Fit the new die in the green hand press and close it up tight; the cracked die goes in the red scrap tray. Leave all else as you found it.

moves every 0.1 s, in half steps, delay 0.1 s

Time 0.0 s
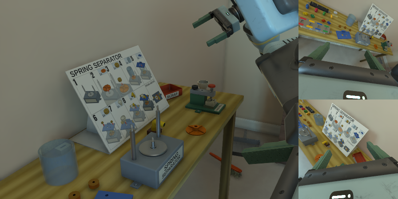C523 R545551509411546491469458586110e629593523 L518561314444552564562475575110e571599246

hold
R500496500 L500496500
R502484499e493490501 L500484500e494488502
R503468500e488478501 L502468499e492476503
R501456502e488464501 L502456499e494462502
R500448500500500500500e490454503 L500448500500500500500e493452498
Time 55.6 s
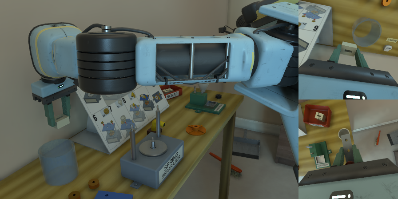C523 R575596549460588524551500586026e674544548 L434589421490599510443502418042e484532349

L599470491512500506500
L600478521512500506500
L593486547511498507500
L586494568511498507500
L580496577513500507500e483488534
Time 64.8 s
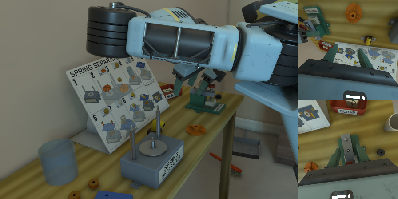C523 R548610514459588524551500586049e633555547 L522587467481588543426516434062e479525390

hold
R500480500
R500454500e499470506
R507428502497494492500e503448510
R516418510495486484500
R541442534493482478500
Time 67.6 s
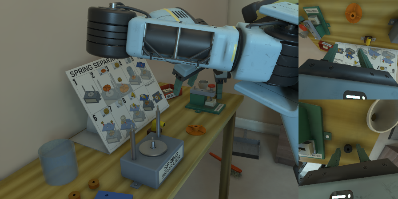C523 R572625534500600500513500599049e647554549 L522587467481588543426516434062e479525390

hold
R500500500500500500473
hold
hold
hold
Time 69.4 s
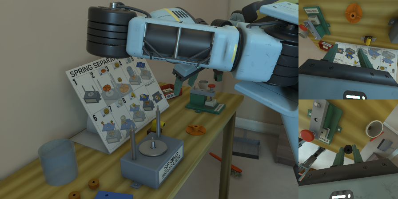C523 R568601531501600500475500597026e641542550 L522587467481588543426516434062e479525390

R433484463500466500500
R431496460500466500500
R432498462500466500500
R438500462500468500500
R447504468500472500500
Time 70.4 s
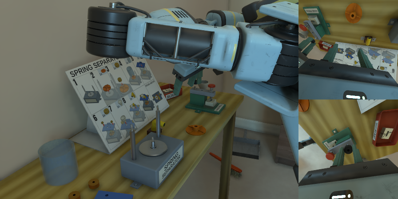C523 R543601517501600500418500557026e616543543 L522587467481588543426516434062e479525390

R500502500500388500500e500492500
R500502500500388500500
R500502500500388500500
R500502500502388499500
R500502500501388502500
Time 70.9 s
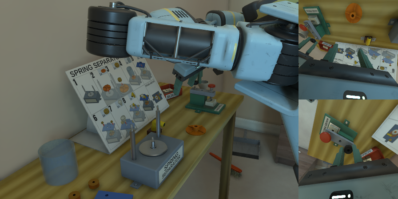C523 R543602517500600500409500459026e616542542 L522587467481588543426516434062e479525390

R500502500500388500500
R501502502500388500500
R500502500500386500500
R500502500500394500500
R500502500502434499500
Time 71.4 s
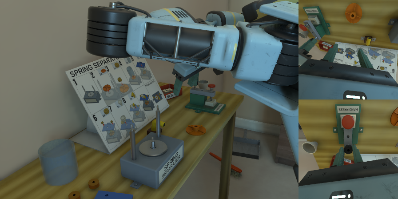C523 R543602517500600500490500401026e617542543 L522587467481588543426516434062e479525390

hold
R500500500500496500500
hold
hold
hold
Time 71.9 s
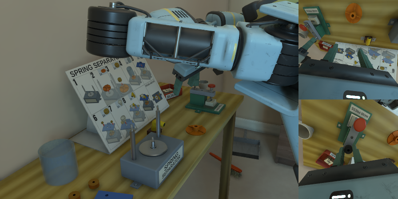C523 R543602517500600500510500400026e616542543 L522587467481588543426516434062e479525390

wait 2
R500504500
R503508500
R503510500e501498502
R500512500
R499512498
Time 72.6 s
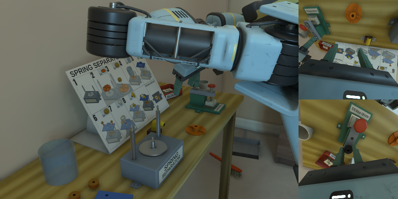C523 R544605517500600500509500400026e617543543 L522587467481588543426516434062e479525390

R500510500
R500506500
hold
hold
R500502500500546500500
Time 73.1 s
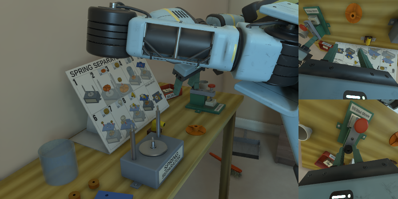C523 R543606517500600500509500400026e616543543 L522587467481588543426516434062e479525390

R500502500500590500500
R500502500500608500500
R500502500500612500500
R501502502500612500500
R501502502500610500500
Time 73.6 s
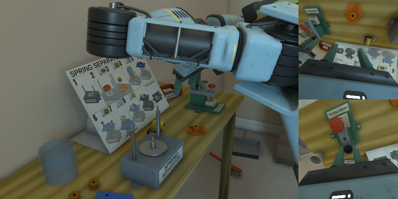C523 R543606517500600500425501434026e616545542 L522587467481588543426516434062e479525390

R501502502500610500500e500500500
R501502502500612500500
R501502502500610500500
R502502503500610500500
R504504502500610500500
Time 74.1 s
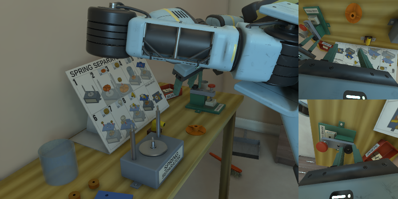C523 R543606517501600500404501529026e616546542 L522587467481588543426516434062e479525390

R504504502500610500500
R504504502500612500500
R504504502500612500500e503502500
R506504501500610500500
R506504501500610500500
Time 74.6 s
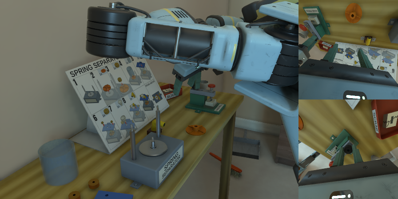C523 R543606517501600500475500597026e616547542 L522587467481588543426516434062e479525390

R506504501500610500500
R506504501500610500500
R506504501499612498500
R506504498499612498500
R506504498499612498500
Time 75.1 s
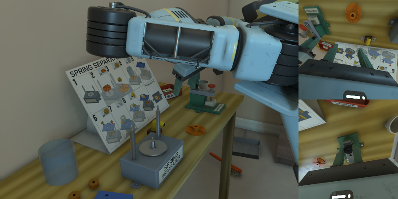C523 R543606517500600500570500571026e617549542 L522587467481588543426516434062e479525390

R506504498499610498500e504504502
R506504498499608498500
R504504499497610500500
R503504498498610501500
R503504498498612501500
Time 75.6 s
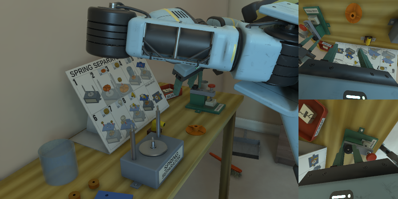C523 R543606517500600500598500478026e617551542 L522587467481588543426516434062e479525390

R503504498498610501500
R503504498500602500500
R503504498500566500500
hold
R502504499
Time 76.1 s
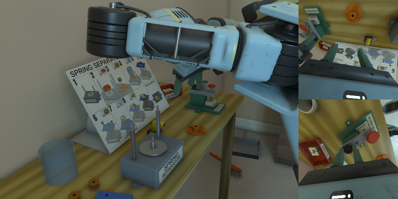C523 R543606517500600500560500420026e617553542 L522587467481588543426516434062e479525390

R502504499500500500500
hold
hold
R500500500500500500500
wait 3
R502502499500454500510
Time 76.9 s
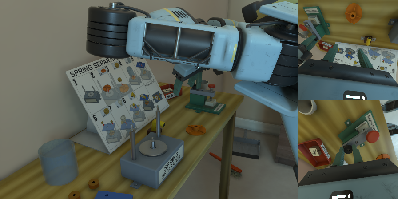C523 R543606517500600500559500420026e617553542 L522587467481588543426516434062e479525390

R502504499500410500508
R502502499500390500500
R500500500500390500500
R500500500500388500500
R500500500500386500500
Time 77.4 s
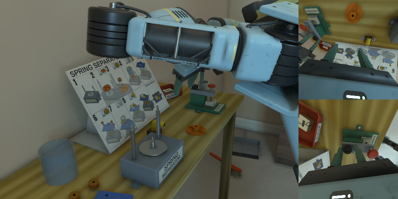C523 R543606517500600500600500490036e617552542 L522587467481588543426516434062e479525390

R500500500500388500500
R500498500500390500500
R500498500500386500500e498488501
R500500500500386500500
R500502500500388500500
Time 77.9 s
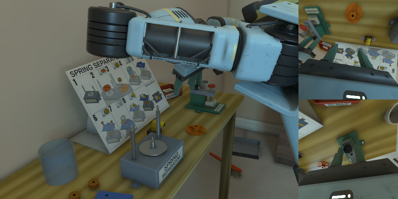C523 R544606517501600500549500587034e617549542 L522587467481588543426516434062e479525390

R498500501500388500500
R498498501500388500500
R500500500500388500500
R502500499500386500500e501488502
R500500500500388500500
